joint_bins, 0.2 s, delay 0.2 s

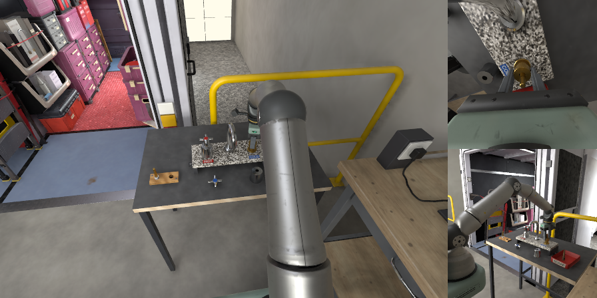R joints 5 51 -5 70 5 59 97, 679 -89 105, 0 0 -100, 95 -31 0, 34. Torso joints 541. Base. Head -8 44. Camera 14 138 736, 71 -11 -70, -15 -99 0

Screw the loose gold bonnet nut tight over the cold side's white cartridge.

117 131 108 127 147 131 205 0 128 128 128 128 128 128
